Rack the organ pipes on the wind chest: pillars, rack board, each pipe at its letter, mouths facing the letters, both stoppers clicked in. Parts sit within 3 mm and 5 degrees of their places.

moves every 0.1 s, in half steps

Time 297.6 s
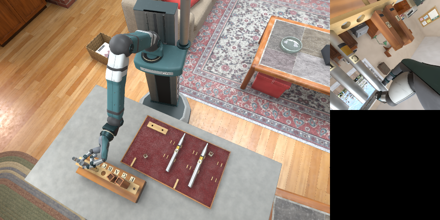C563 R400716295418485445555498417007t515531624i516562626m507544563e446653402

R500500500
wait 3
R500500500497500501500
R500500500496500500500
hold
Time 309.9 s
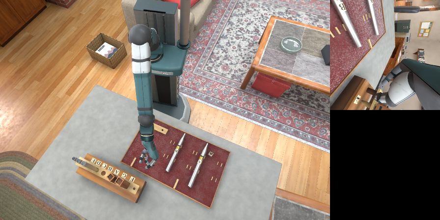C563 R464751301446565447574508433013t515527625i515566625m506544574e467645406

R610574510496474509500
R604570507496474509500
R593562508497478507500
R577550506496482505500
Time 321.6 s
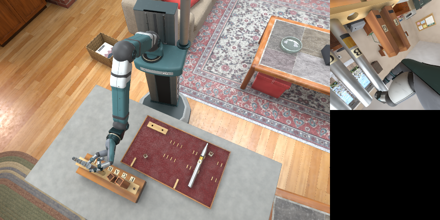C563 R408715292422470445558498419009t517531624i516563626m507545563e448658398

R501512498
R500516500
R500516500
R500510500
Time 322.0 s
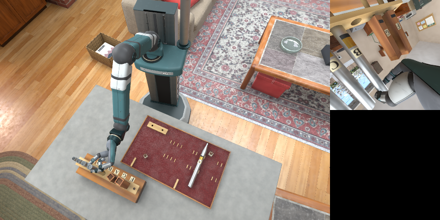C563 R408718292422470445559498419009t517531624i516563626m507545563e448660397

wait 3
Rt500505499i500494499
Rt499500500i500499500
Rt500498500i500502500
Rt500496500i500504500
hold
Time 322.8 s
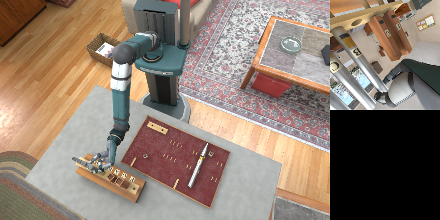C563 R408718292422470445559498419013t516527624i516566626m507545563e448660396

Ri500503500m500500501
Rm500499505
Rt499500500i500500499m500498507
Rm500498508
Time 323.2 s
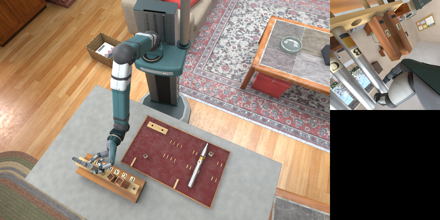C563 R408718292422470445559498419015t516526624i516568625m507544569e448660396

Rm499500506
hold
Rm500500502
hold
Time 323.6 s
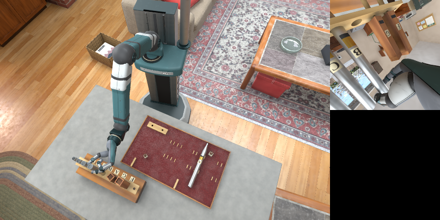C563 R408718292422470445559498419015t515526624i516568625m506543573e448660396

Rm500500501
R499500502502500494500
R499498502508498486500
R500494500514496475500
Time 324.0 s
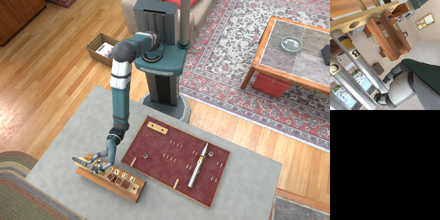C563 R408719292421478443559497420015t515526624i516568625m506543574e448658398

R500490500520496465500
R500490500523498455500
R500490500526500450500
R500490500526502448500
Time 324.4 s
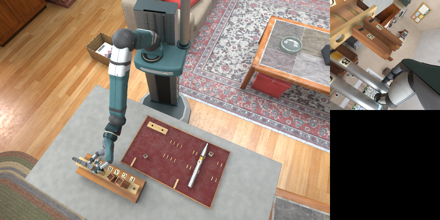C563 R408718291420514441558491419015t515526624i516568625m506543574e450649405

R500488500526506448500
R499490497527508450500
R500490496527512450500
R498492495527514450500
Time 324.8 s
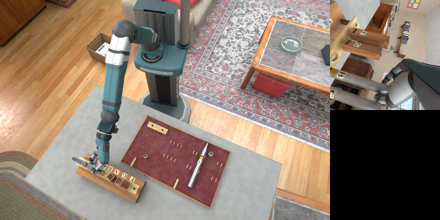C563 R408718291429553453548487413014t515526624i516568625m506543574e451643411

R498490495527518452500
R498492495527520452500
R498494495526524454500
R498494495526524459500
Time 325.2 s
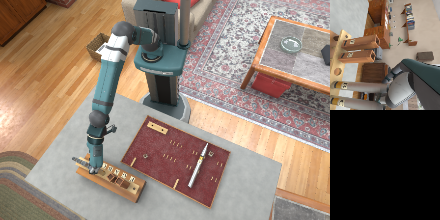C563 R408717291447581476529491405014t515526624i516568625m506543574e450644410

R498496495525524462500
R498496495520520471500
R499498497514514480500
R498500499509508488500
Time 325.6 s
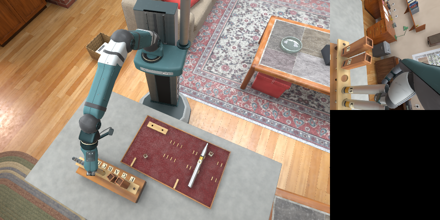C563 R408717291461592493516500401014t515526624i516568625m506543574e448649405

hold
hold
hold
hold
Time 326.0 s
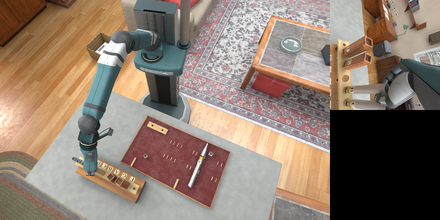C563 R408717291462592494515500401014t515526624i516568625m506543574e448650404

hold
Rt500505500i500496500
hold
Rt500505500
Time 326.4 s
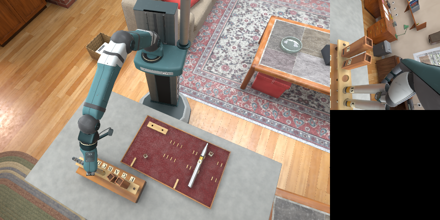C563 R408717291462592494515500401010t515530625i516565625m506543574e448650404

Rt500499500i499500500
Rt500503499i500496499
Rt501507498i501492498m500500497
Ri501493498
Rt501508498i501493498m500500497
Rt500508498m500500497
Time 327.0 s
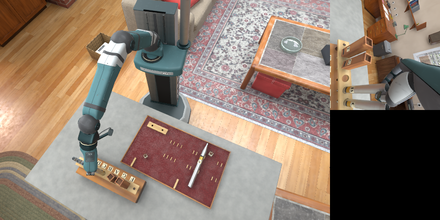C563 R408717291462592494515500401009t515530624i516564625m506544571e448650404

Rm500500497
Rm500500497
R502500501499498502500
R502500501498494506500m500500497
R501500503498490512500
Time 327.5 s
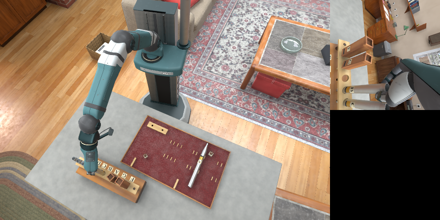C563 R408717291461592494516500401008t515530624i516564625m506544568e448650405

R501500503496484516500
R503500503495482519500m500500497
R503502503493480523500
R503502503493480525500
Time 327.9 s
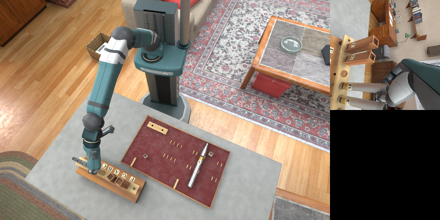C563 R408717291449585484529499404008t515531624i516564625m506544564e449647407

R503504503490480526500m500501499
R505504504490480526500
R504504506490482526500
R502504505488484525500
